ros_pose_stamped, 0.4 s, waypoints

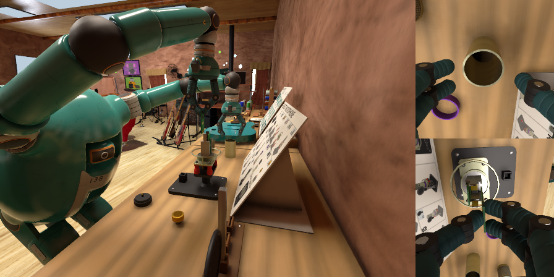R 501 17 259, -6 0 -100, -100 1 6, 0, tips 0 -8 145, 12 6 146, -12 6 147. L 553 333 113, 0 -1 -100, 100 -8 0, 60, tips 0 39 145, 12 -38 146, -12 -38 146. Base. Camera 657 -566 328, -22 94 -26, 97 23 -1
right_pose: {position: {x: 0.5014, y: 0.0167, z: 0.2587}, orientation: {x: 0.703, y: -0.711, z: -0.020, w: 0.020}}
right_gripper: {position: 0.0000}
right_thumb: {thumb_x: 0.0000, thumb_y: -0.0083, thumb_z: 0.1452}
right_index: {index_x: 0.0115, index_y: 0.0065, index_z: 0.1464}
right_middle: {middle_x: -0.0115, middle_y: 0.0064, middle_z: 0.1468}
left_pose: {position: {x: 0.5529, y: 0.3329, z: 0.1131}, orientation: {x: 0.733, y: 0.680, z: -0.002, w: 0.003}}
left_gripper: {position: 0.0601}
left_thumb: {thumb_x: 0.0000, thumb_y: 0.0394, thumb_z: 0.1451}
left_index: {index_x: 0.0115, index_y: -0.0378, index_z: 0.1462}
left_middle: {middle_x: -0.0115, middle_y: -0.0379, middle_z: 0.1464}
base: {forward: 0.0000, left: 0.0000, turn_left: 0.000}

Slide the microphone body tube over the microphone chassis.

right_pose: {position: {x: 0.5013, y: 0.0161, z: 0.2466}, orientation: {x: 0.702, y: -0.712, z: -0.022, w: 0.019}}
right_thumb: {thumb_x: 0.0000, thumb_y: 0.0001, thumb_z: 0.1415}
right_index: {index_x: 0.0115, index_y: 0.0004, index_z: 0.1437}
right_middle: {middle_x: -0.0115, middle_y: 0.0004, middle_z: 0.1443}
left_pose: {position: {x: 0.5532, y: 0.3325, z: 0.1133}, orientation: {x: 0.733, y: 0.680, z: -0.002, w: 0.003}}
left_gripper: {position: 0.0608}
left_thumb: {thumb_x: 0.0000, thumb_y: 0.0392, thumb_z: 0.1450}
left_index: {index_x: 0.0115, index_y: -0.0387, index_z: 0.1460}
left_middle: {middle_x: -0.0115, middle_y: -0.0388, middle_z: 0.1462}
base: {forward: -0.0001, left: -0.0005, turn_left: 0.000}
